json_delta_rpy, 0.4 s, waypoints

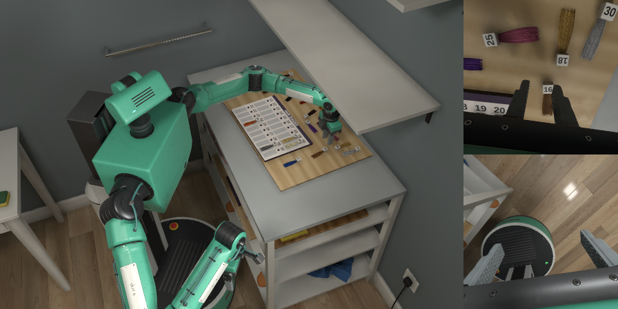R 425 -254 104, 1 -1 -100, -1 -100 1, 110. L 632 452 63, -1 -1 -100, 60 -80 1, 32. Base. Camera 689 -875 1389, -24 64 -73, 96 28 -7

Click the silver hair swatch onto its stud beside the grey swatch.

{"right": {"position": {"x": -0.3, "y": -0.8, "z": -0.4}, "rotation": {"roll": 0.1, "pitch": 0.0, "yaw": 0.0}}, "left": {"position": {"x": 128.3, "y": 4.6, "z": -8.5}, "rotation": {"roll": 0.8, "pitch": -1.1, "yaw": -3.2}}, "base": {"forward": -0.1, "left": 0.0, "turn_left": 0.0}}
